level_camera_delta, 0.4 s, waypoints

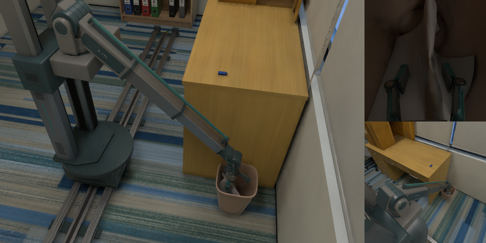R 286 1499 1027, 0 100 0, -53 0 -85, 58. Base. Camera 1674, 1 70 72, 100 -1 0

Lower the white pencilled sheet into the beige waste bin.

R499413500500500499500 B500500500
